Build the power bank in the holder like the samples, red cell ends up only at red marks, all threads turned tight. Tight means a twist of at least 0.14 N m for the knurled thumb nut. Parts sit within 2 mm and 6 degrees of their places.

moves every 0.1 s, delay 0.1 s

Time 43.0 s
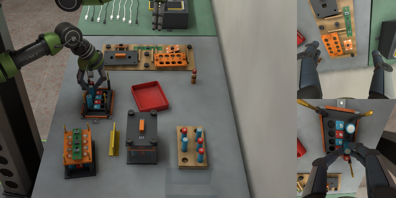C544 R446734506491600499402491481010t500486645i512512647m488514647e362678455 L512710584500600500527500596126t500575645i512426647m488426647e424679574

Rt500494500i500508500m500505500
Rt500496500i500506500m500503500
Ri500504500
Ri500501500
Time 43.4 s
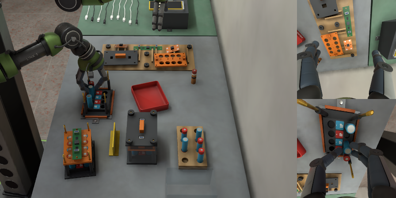C544 R446735506491600499402491481020t500481645i512517647m488518647e362678455 L512710584500600500527500596126t500575645i512426647m488426647e424679574

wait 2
R499498500
R500488499
R503476498
R515468493500503499500
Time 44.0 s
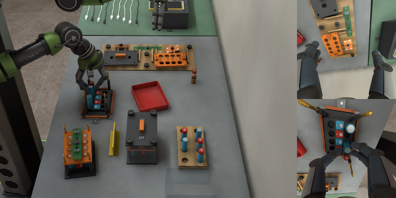C544 R446733506491600499402491481023t500480645i512519647m488519647e362678455 L512710584500600500527500596126t500575645i512426647m488426647e424679574

R530466488500505499500
R549473480500509500500
R564480474500511500500
R573487468500513500500
